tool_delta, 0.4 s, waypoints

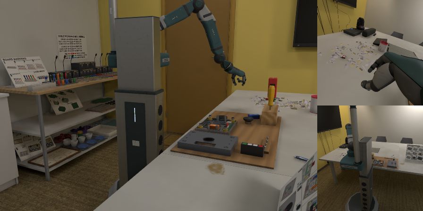R 538 266 1770, 19 90 40, 91 -1 -41, 18, tips 15 24 124, 15 70 125, 6 43 74. Base. Camera 416, 0 22 97, 100 1 0

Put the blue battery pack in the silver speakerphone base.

R500500500500500500501t500499500i500500500m500500500 B409500499
